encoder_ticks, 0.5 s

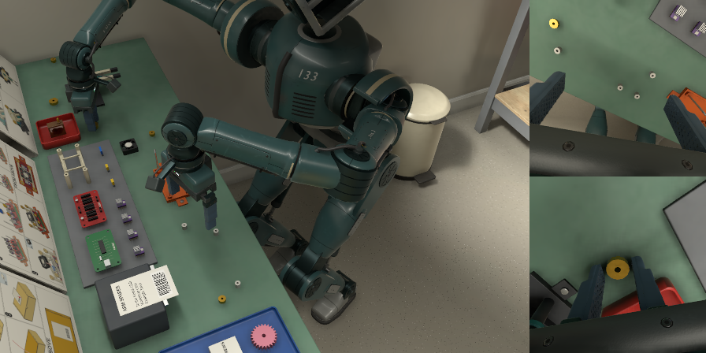R joints -52 120 41 94 -73 74 -117, 464 -389 843, 0 0 -100, 62 78 0, 31. L joints 109 28 -89 79 -75 102 -127, 508 134 991, 0 0 -100, 0 -100 0, 110. Torso joints 261. Base. Camera 899 772 1839, -47 -51 -72, -75 66 2
1456,3414,2512,3122,1223,2889,714,31,3289,2366,1033,2952,1195,3214,607,110,261,0,0,2048

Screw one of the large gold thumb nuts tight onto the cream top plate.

1462,3424,2484,3122,1231,2866,710,12,3290,2365,1033,2951,1195,3214,607,110,260,0,0,2048
